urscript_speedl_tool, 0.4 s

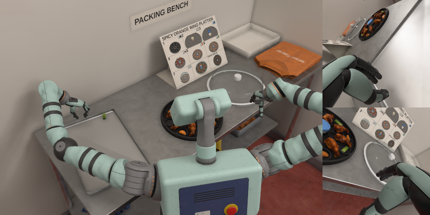R 414 881 992, 0 100 0, -17 0 99, 81, tips 13 -10 103, 18 89 104, 3 90 105. L -384 938 1009, 2 100 1, -93 2 -36, 23, tips 13 -22 104, 18 -57 105, 4 -57 105. Base. Camera 1024, -1 66 75, 100 1 0

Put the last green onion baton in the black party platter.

speedl(in_tool([-0.001, 0.001, 0.001, 0.00, 0.00, 0.00]), a=5) # right
rq_move(0) # right
set_thumb([0.000, 0.000, 0.000]) # right
set_index([0.000, 0.000, 0.000]) # right
set_middle([0.000, 0.000, 0.000]) # right
speedl(in_tool([-0.075, -0.189, 0.049, 0.08, 0.03, 0.37]), a=5) # left
rq_move(176) # left
set_thumb([0.000, 0.000, 0.000]) # left
set_index([0.000, 0.000, 0.000]) # left
set_middle([0.000, 0.000, 0.000]) # left
set_base([0.000, 0.000, 0.000])
